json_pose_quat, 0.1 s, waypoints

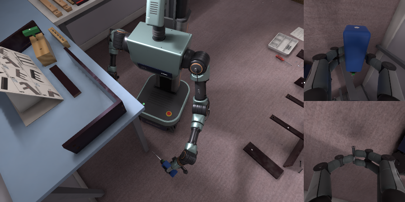R 77 -444 183, 3 0 -100, -19 98 -1, 1, tips 0 -10 130, 12 8 131, -12 7 131. L 546 280 306, 31 -36 -88, 85 -30 43, 35, tips 0 27 145, 12 -25 146, -12 -25 146. Base. Camera 704 302 1513, -42 -25 -87, -42 90 -6
{"right": {"position": [0.077, -0.444, 0.183], "rotation": [0.014, -0.095, 0.995, -0.003], "gripper": 0.001, "thumb": [0.000, -0.010, 0.130], "index": [0.012, 0.008, 0.131], "middle": [-0.012, 0.007, 0.131]}, "left": {"position": [0.546, 0.280, 0.306], "rotation": [0.244, 0.807, 0.537, 0.031], "gripper": 0.035, "thumb": [0.000, 0.027, 0.145], "index": [0.012, -0.025, 0.146], "middle": [-0.012, -0.025, 0.146]}, "base": [0.000, 0.000, 0.000]}

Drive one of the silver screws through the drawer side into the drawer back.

{"right": {"position": [0.077, -0.444, 0.204], "gripper": 0.000, "thumb": [0.000, -0.007, 0.127], "index": [0.012, 0.005, 0.130], "middle": [-0.012, 0.005, 0.129]}, "left": {"position": [0.546, 0.280, 0.327], "rotation": [0.245, 0.807, 0.537, 0.029], "gripper": 0.020, "thumb": [0.000, -0.012, 0.125], "index": [0.012, 0.006, 0.133], "middle": [-0.012, 0.007, 0.132]}}
